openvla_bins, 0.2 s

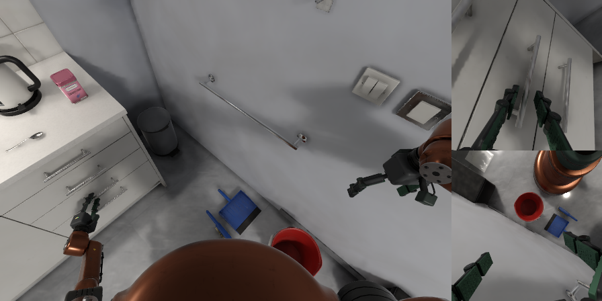R 444 127 634, -1 54 84, -100 2 -2, 138. L -697 258 1122, -21 -56 80, 30 74 60, 35. Camera 1119, 0 -54 -84

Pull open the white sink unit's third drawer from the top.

128 128 128 128 128 128 255 128 128 128 129 128 128 0
